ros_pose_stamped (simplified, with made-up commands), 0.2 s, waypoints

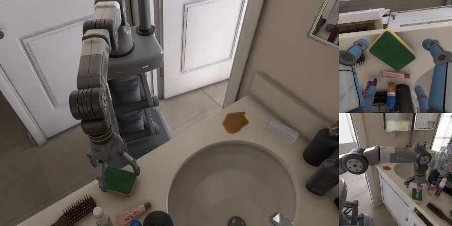R 580 -129 88, 17 5 -98, 58 81 14, 113, tips 0 -63 123, 63 0 123, 0 63 123, -63 0 123. Camera 950 -109 724, -60 22 -76, 34 94 0
pose: {position: {x: 0.5799, y: -0.1293, z: 0.0881}, orientation: {x: 0.308, y: 0.948, z: 0.050, w: 0.071}}
gripper: {position: 0.1131}
thumb: {thumb_x: 0.0000, thumb_y: -0.0632, thumb_z: 0.1230}
index: {index_x: 0.0632, index_y: 0.0000, index_z: 0.1233}
middle: {middle_x: 0.0000, middle_y: 0.0632, middle_z: 0.1233}
ring: {ring_x: -0.0632, ring_y: 0.0000, ring_z: 0.1233}

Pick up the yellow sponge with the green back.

pose: {position: {x: 0.5818, y: -0.1303, z: 0.0739}, orientation: {x: 0.308, y: 0.948, z: 0.050, w: 0.071}}
gripper: {position: 0.1135}
thumb: {thumb_x: 0.0000, thumb_y: -0.0628, thumb_z: 0.1231}
index: {index_x: 0.0636, index_y: 0.0000, index_z: 0.1232}
middle: {middle_x: 0.0000, middle_y: 0.0636, middle_z: 0.1232}
ring: {ring_x: -0.0636, ring_y: 0.0000, ring_z: 0.1232}
